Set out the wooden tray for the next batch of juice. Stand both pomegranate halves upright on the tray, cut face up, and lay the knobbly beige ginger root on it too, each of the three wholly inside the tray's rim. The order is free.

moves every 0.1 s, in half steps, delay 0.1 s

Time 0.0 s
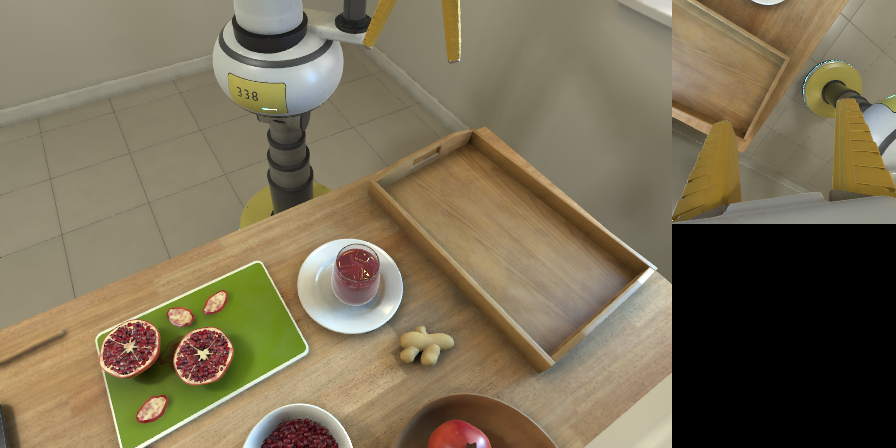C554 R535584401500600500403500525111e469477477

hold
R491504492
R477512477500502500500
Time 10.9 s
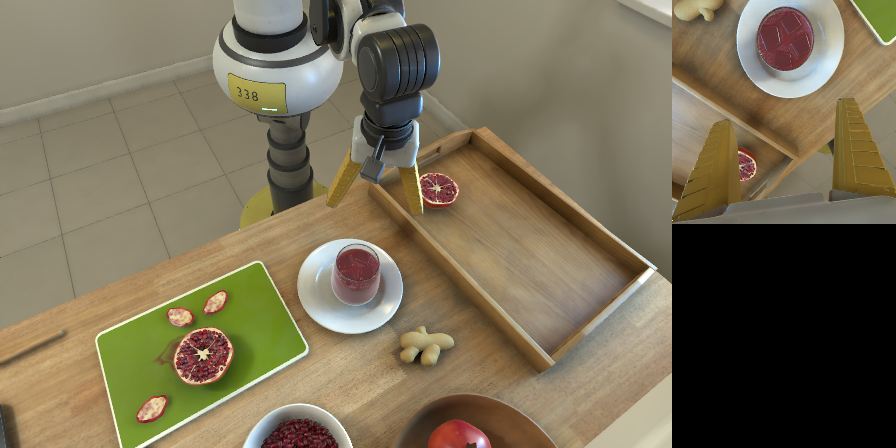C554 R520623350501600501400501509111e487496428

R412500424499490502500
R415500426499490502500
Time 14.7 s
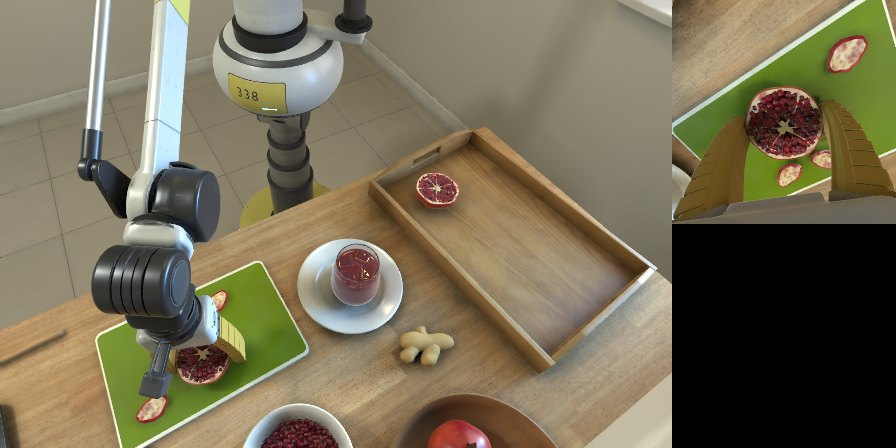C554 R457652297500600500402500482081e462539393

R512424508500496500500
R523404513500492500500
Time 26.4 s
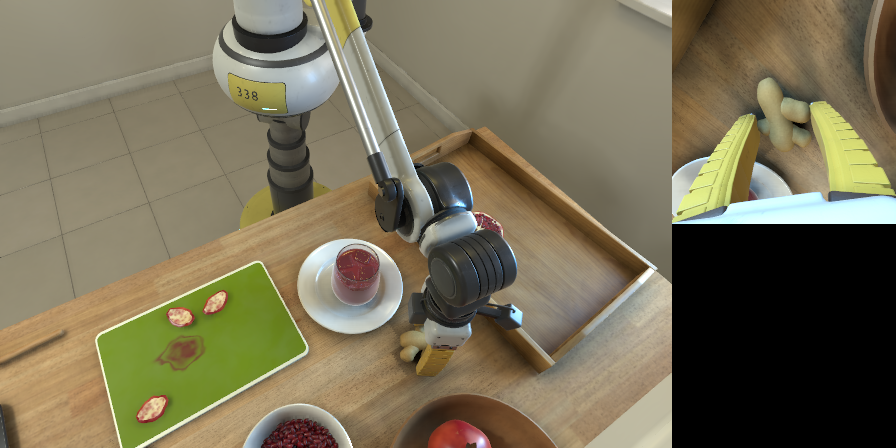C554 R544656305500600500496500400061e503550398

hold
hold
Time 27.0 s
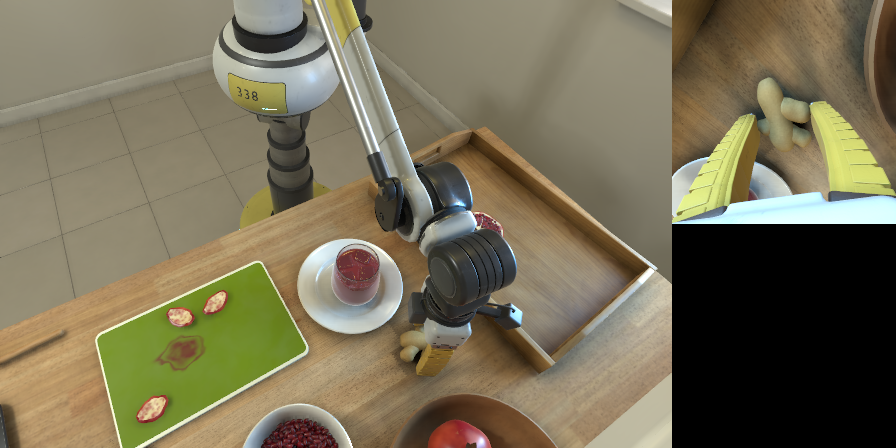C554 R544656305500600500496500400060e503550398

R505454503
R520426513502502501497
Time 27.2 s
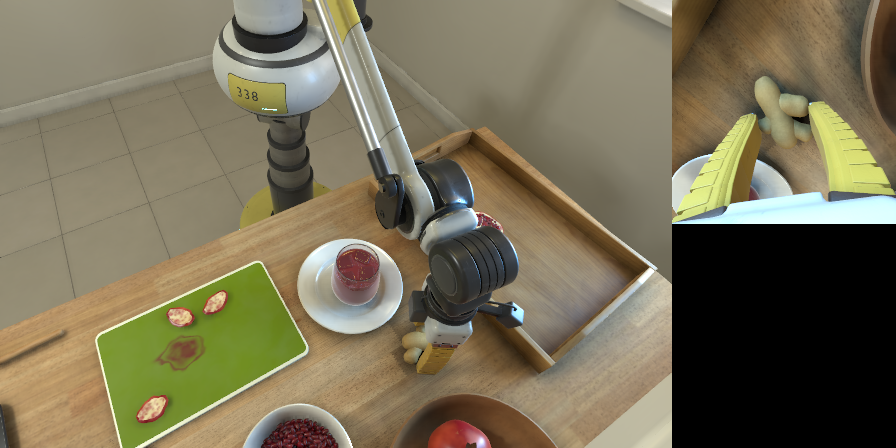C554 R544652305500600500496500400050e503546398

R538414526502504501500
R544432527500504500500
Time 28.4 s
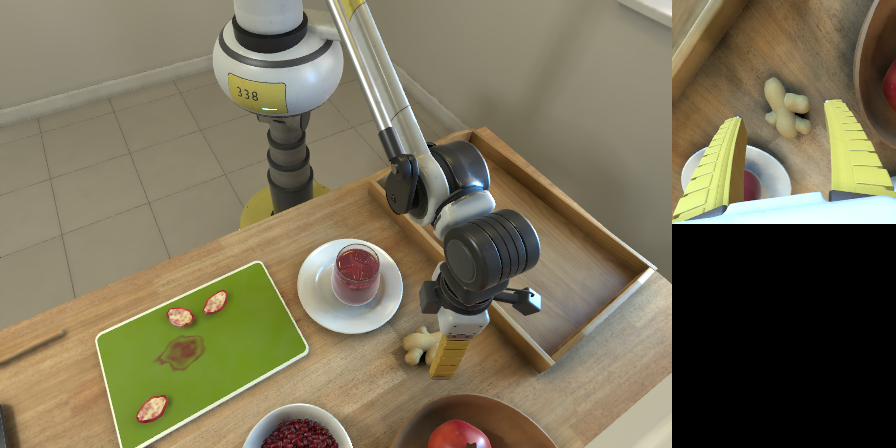C554 R546649305500600500502500400090e503545399

R498538499
R500524500500500500461
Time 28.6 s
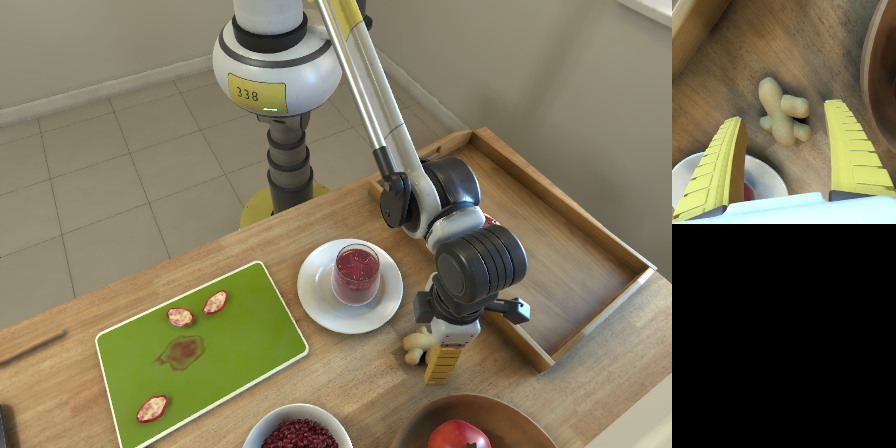C554 R545654305500600500502500400090e503549398

hold
R500504500
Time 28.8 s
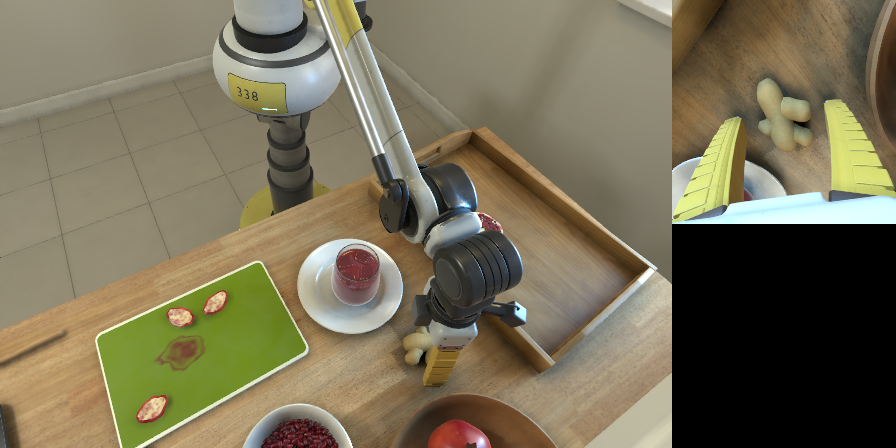C554 R545656305500600500502500400090e503551398

hold
hold
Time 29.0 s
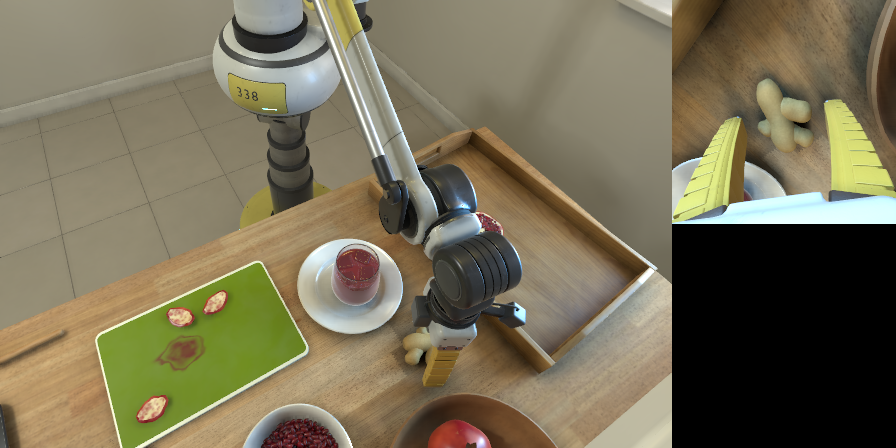C554 R545656305500600500502500400090e503551398

hold
hold
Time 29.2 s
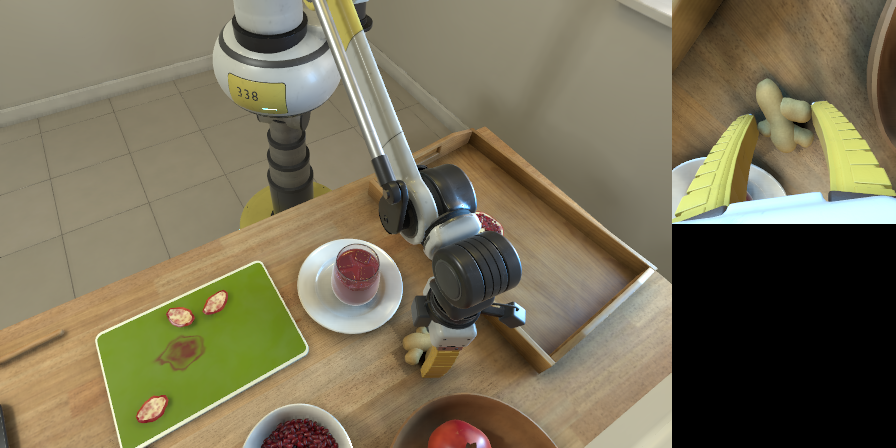C554 R545656305500600500502500400061e503551398

hold
hold
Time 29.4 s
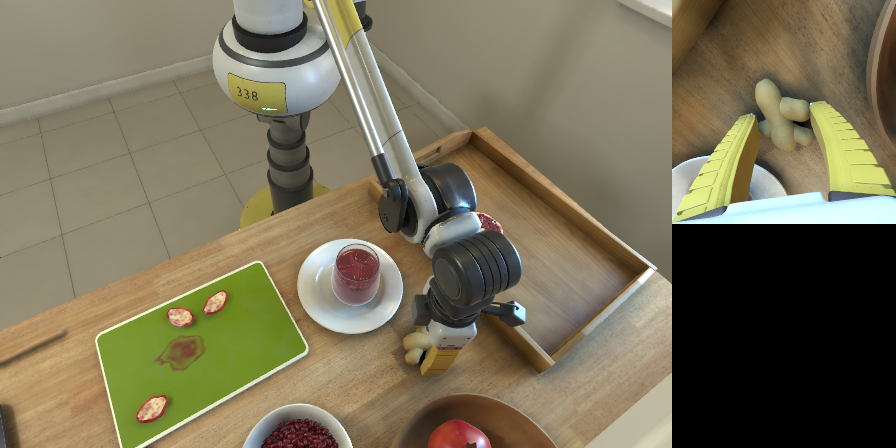C554 R545656305500600500502500400060e503551398

hold
R501480498500500500490
R506456502
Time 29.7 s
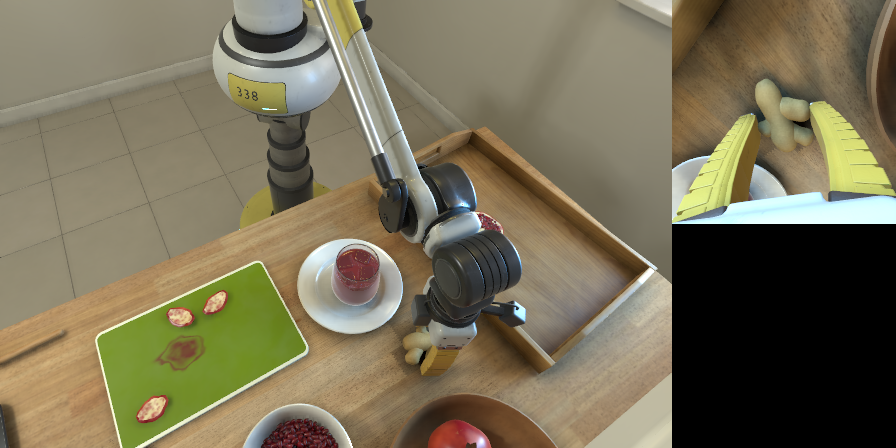C554 R545656305500600500502500400060e503551398

R520428513500502500495
R536412525500506500500
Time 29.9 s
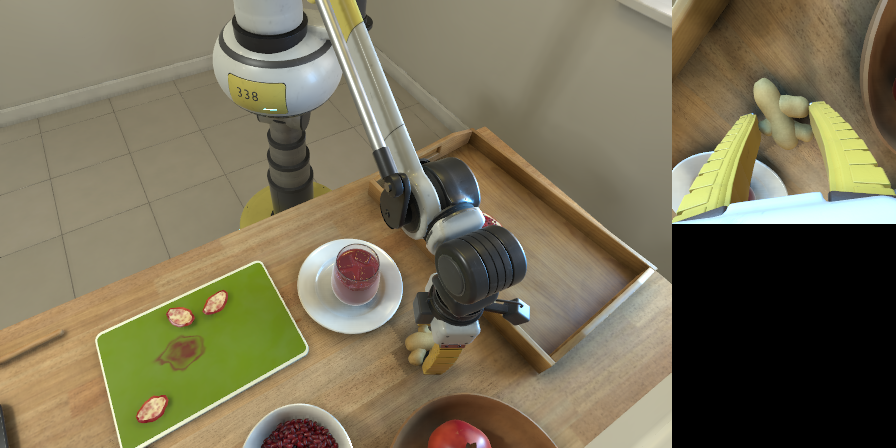C554 R545652305500600500502500400058e503548398

R560420540500510500500
R559448537500508500500
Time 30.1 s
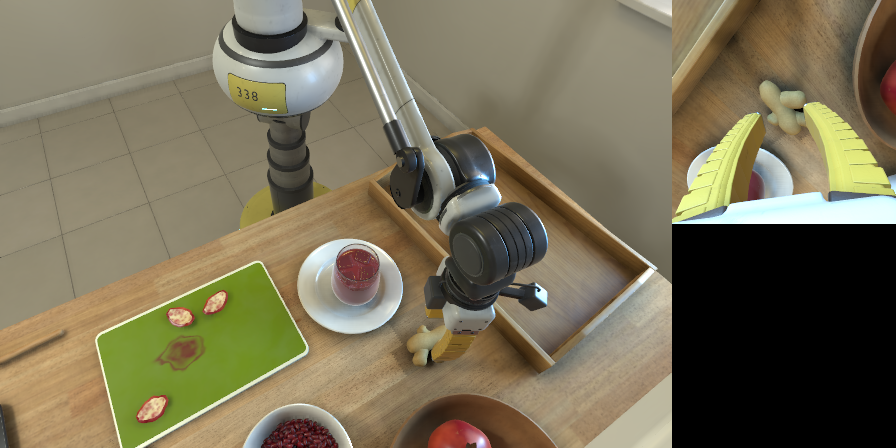C554 R550641308500600500499500400049e505539402

R536478522
hold
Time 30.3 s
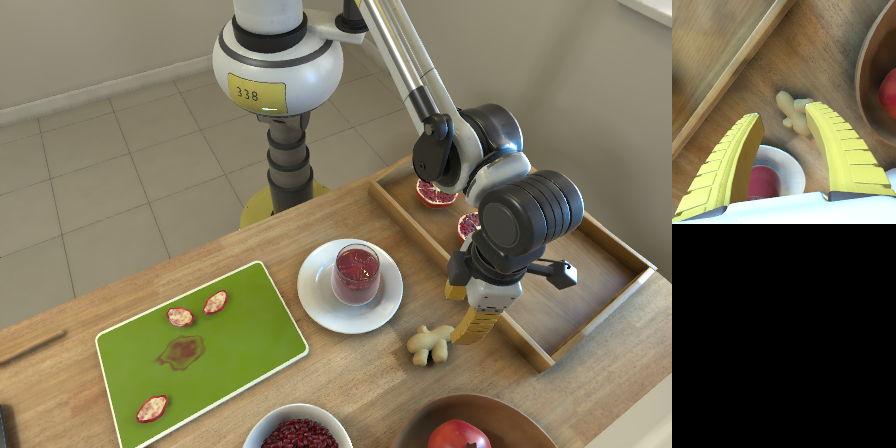C554 R555637312500600500497500400052e507537404

hold
R495504497500492500534
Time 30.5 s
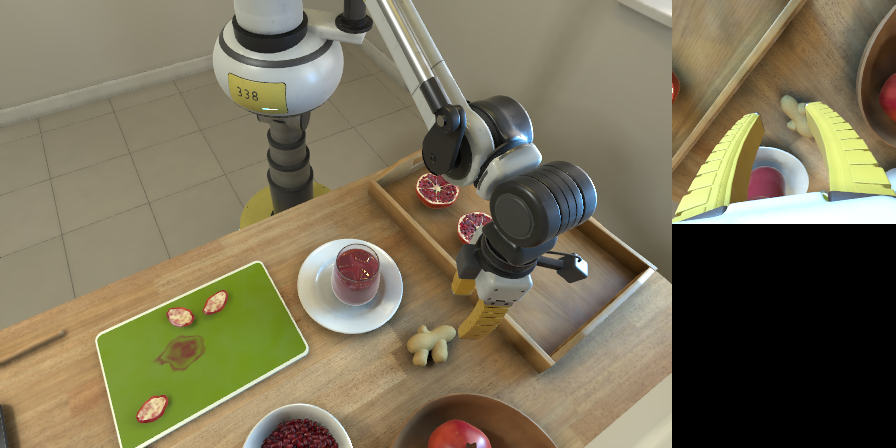C554 R556636312500600500497500400052e507537404

R492510494500484500500
R483520489500476500500
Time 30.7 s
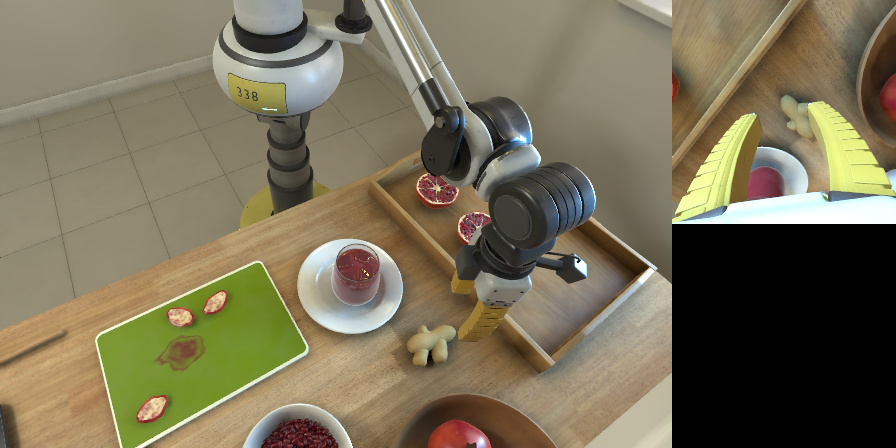C554 R556637312500600500500500400080e507537404

R478526485500468500500
R477528484500464500500
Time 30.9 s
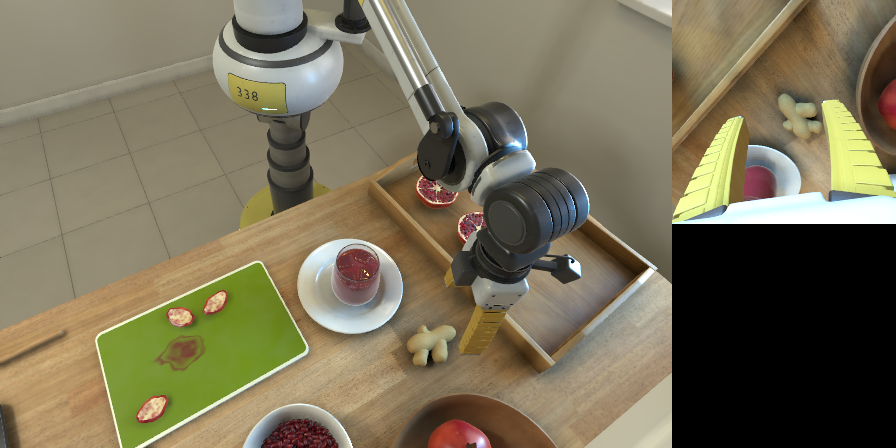C554 R555638311500600500506500400086e507538403

R477530484500462500500
R477534484500462500500
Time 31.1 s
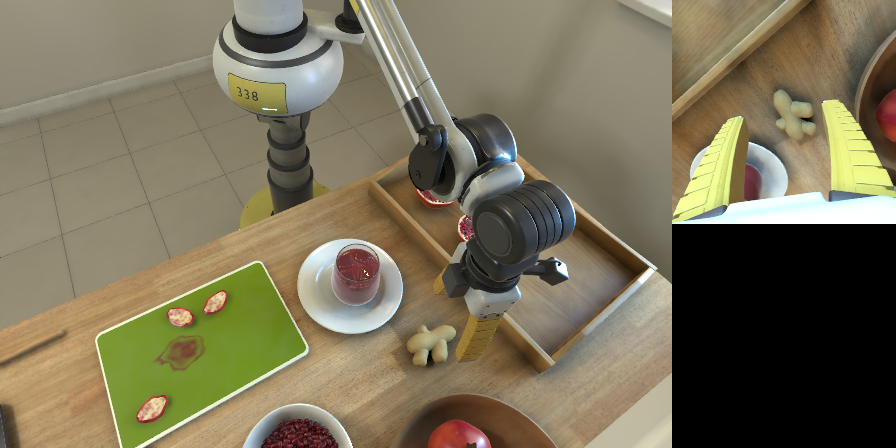C554 R552641309500600500519500402086e506540402

R478538485500464500500
R481546489500470500500
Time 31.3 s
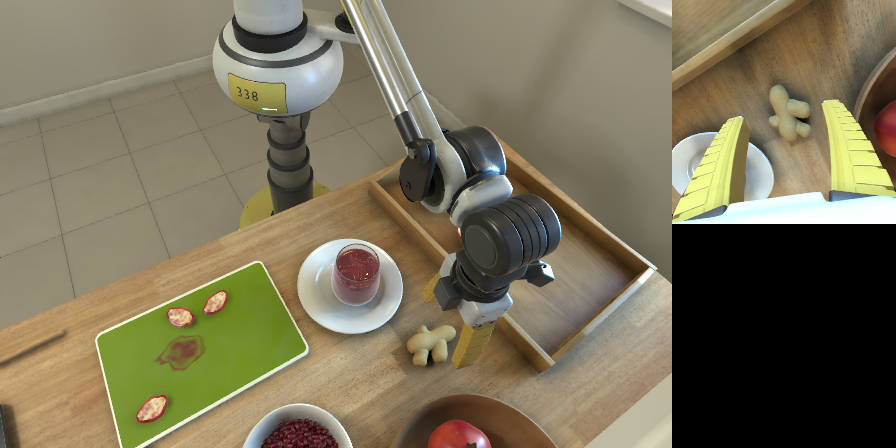C554 R550645308500600500533500405086e505543401

R484550492500478500500
R492548494500488500500
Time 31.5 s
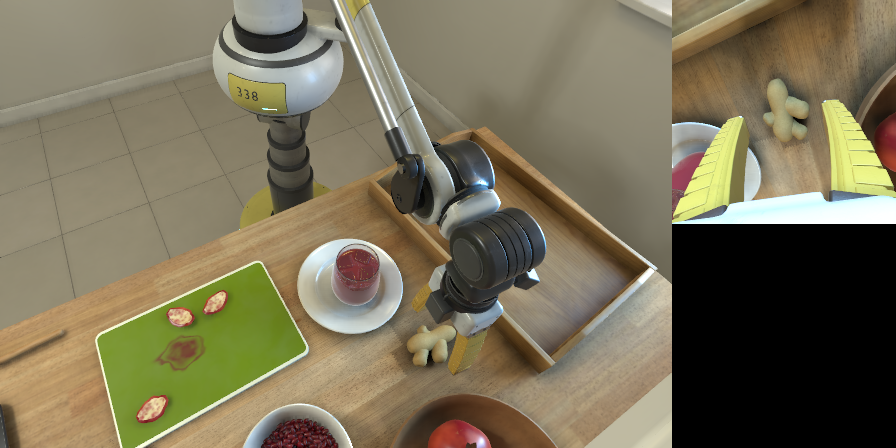C554 R548649307500600500543500410086e504546399

R498538496500496500469
R500522500
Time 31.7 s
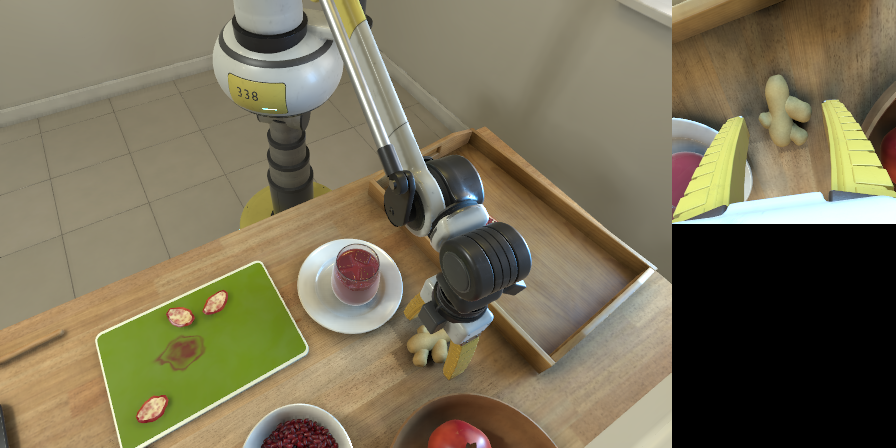C554 R547654306501600500548500412086e504550398

hold
hold
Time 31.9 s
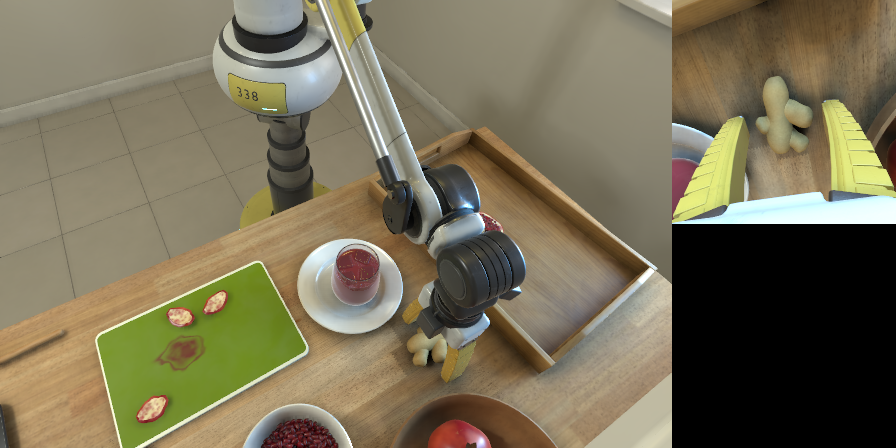C554 R547657306501600500548500412086e504552398

hold
hold
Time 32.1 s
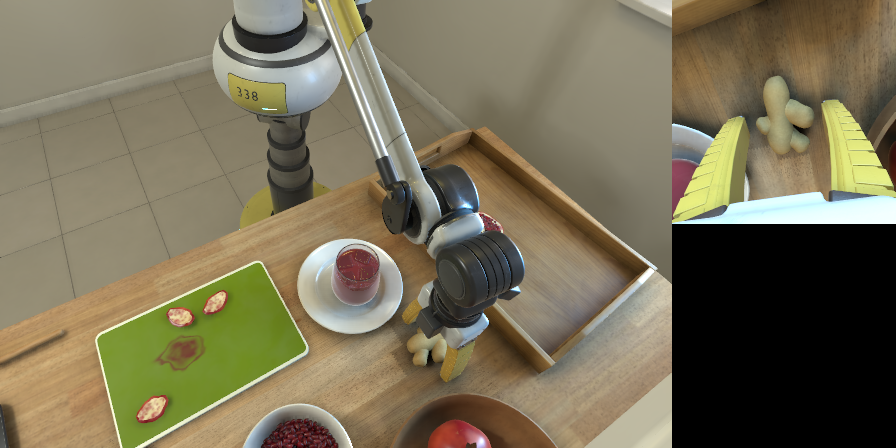C554 R547657306501600500548500412079e504552398

hold
R500500500
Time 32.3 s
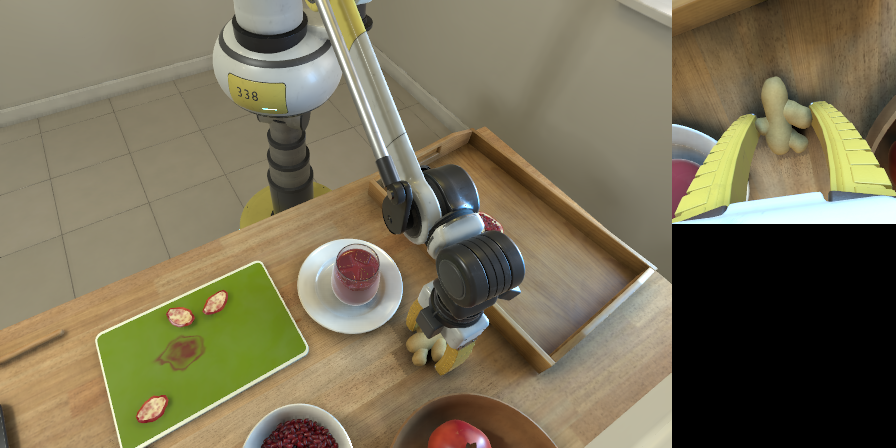C554 R547657306501600500548500412061e504552398

hold
R500500500500500500490
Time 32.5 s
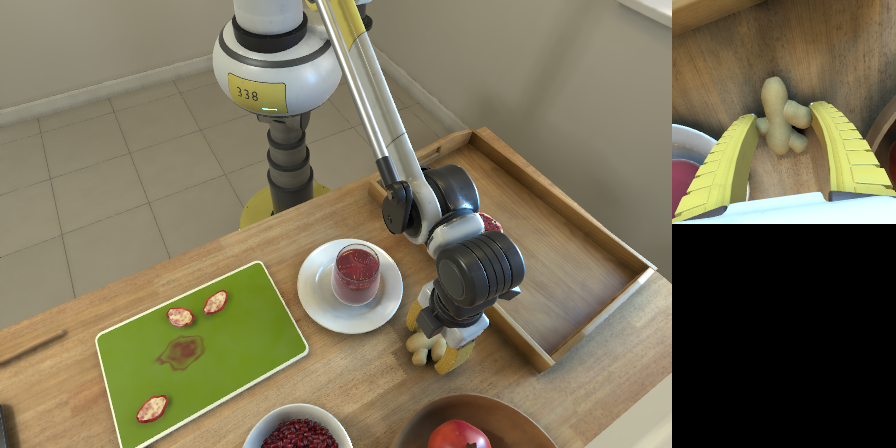C554 R547657306501600500548500412061e504552398

hold
hold
R500480500
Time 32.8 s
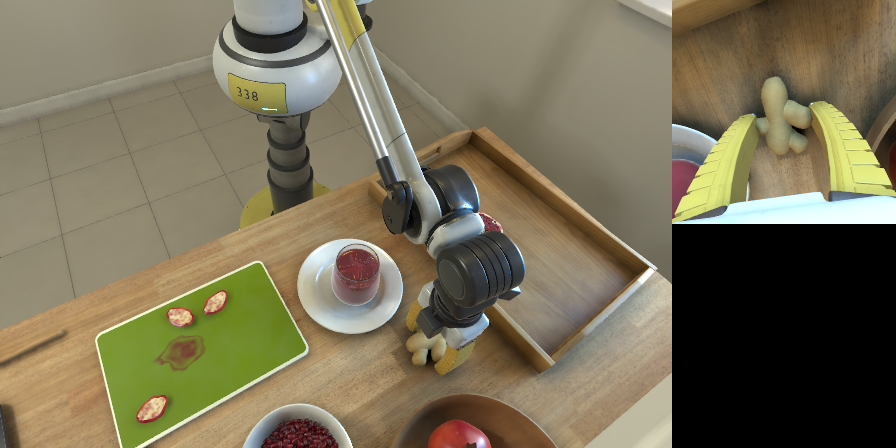C554 R547657306501600500548500412061e504552398

R502458501
R507430507
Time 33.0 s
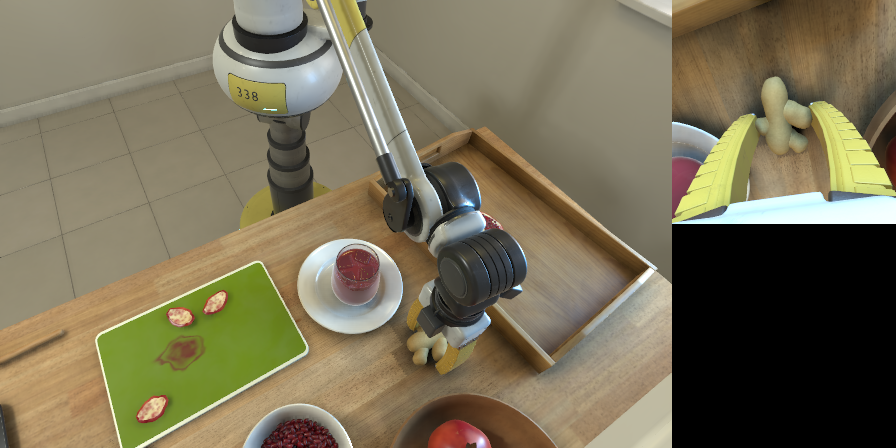C554 R547655306501600500548500412060e504551398

R515414517
R530414535
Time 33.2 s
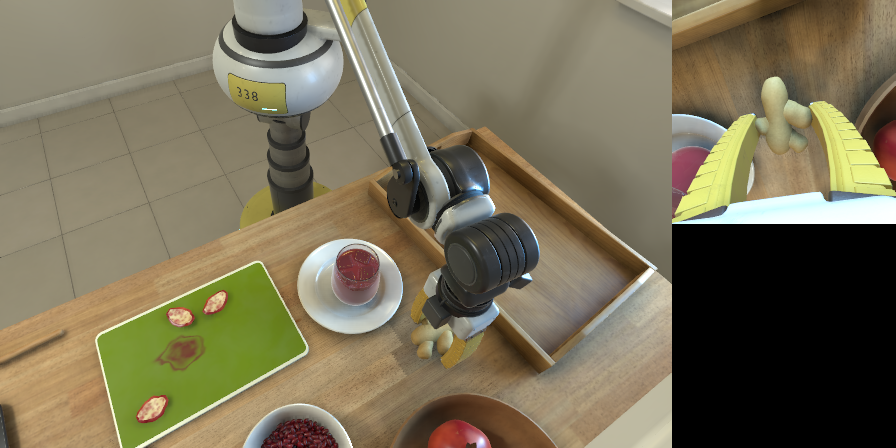C554 R548647307501600500548500412060e504546399

R545428552
R562456566
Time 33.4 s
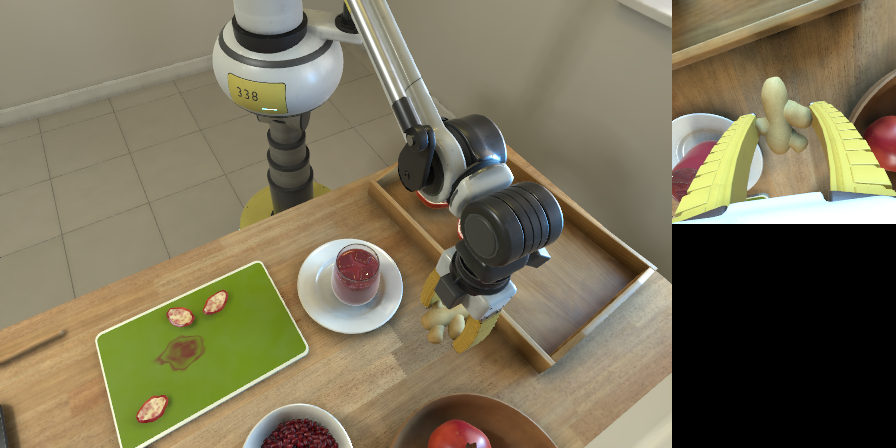C554 R551639311501600500548500412060e504538402

R573482571
R583498563
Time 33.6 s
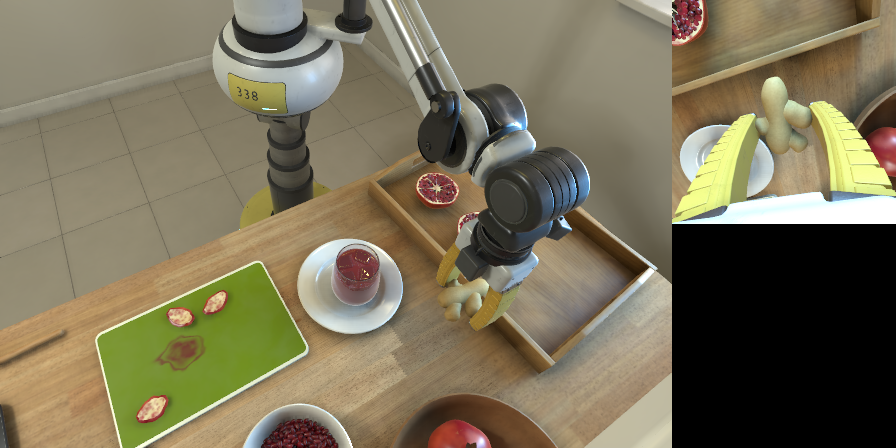C554 R558635318500600499548499412060e507532406

R592500553502500501500
R600502538
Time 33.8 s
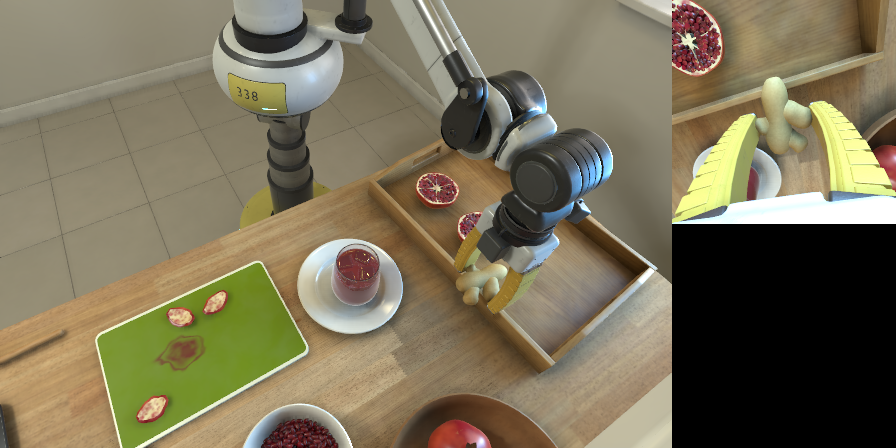C554 R566635324500600500548500412060e510530409

R601508525
R596528514
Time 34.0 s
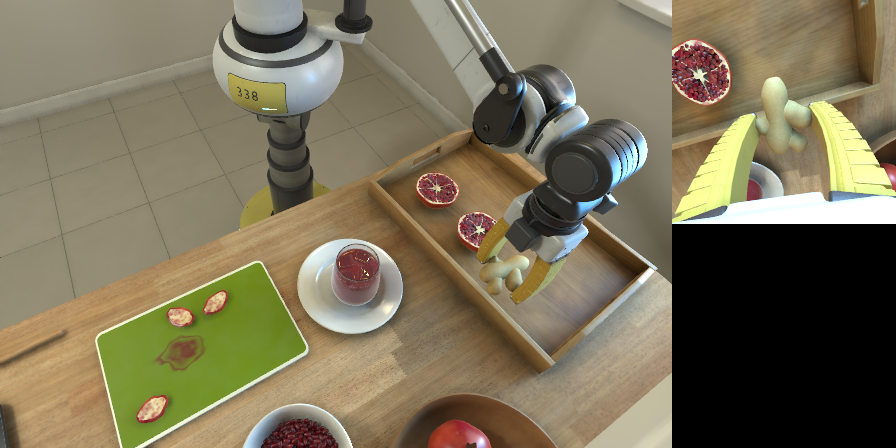C554 R577635328499600500548501412060e515533411

R581550509
R557568505
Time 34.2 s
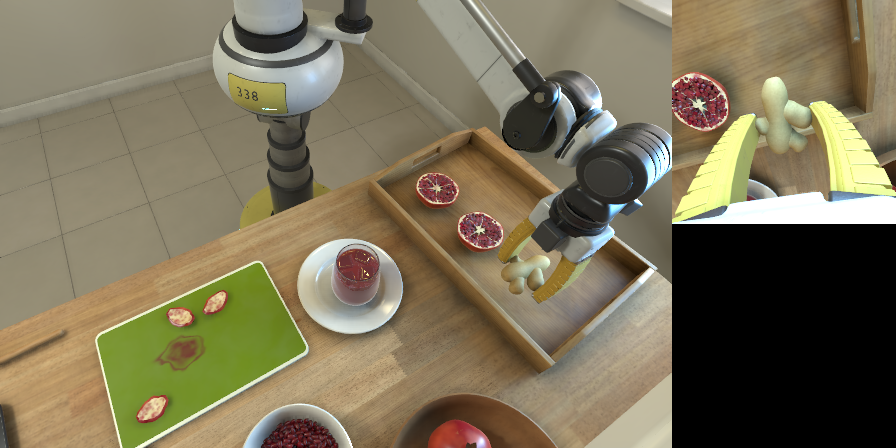C554 R586638329499600501548501412060e520540411

R532576502
R512564501
